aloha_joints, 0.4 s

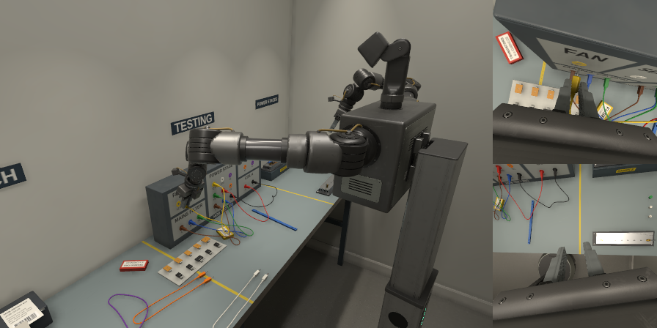R joints 125 76 -101 132 -79 10 130, 435 -395 410, 38 20 -91, 34 -94 -6, 30. L joints 95 40 -117 80 -50 -13 138, 683 374 206, 44 6 -90, 13 -99 0, 14. Torso joints 916. Base. Camera -231 964 807, 64 -68 -37, -73 -68 -2
[1.651, 0.690, -2.039, 1.404, -0.865, -0.222, 2.414, 0.13, 2.189, 1.324, -1.764, 2.306, -1.387, 0.167, 2.276, 0.27, 0.916, 0.000, 0.000, 0.000]

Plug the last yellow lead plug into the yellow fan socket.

[1.641, 0.661, -2.035, 1.331, -0.858, -0.190, 2.384, 0.00, 2.188, 1.323, -1.765, 2.304, -1.386, 0.166, 2.274, 0.27, 0.916, 0.000, 0.000, 0.000]
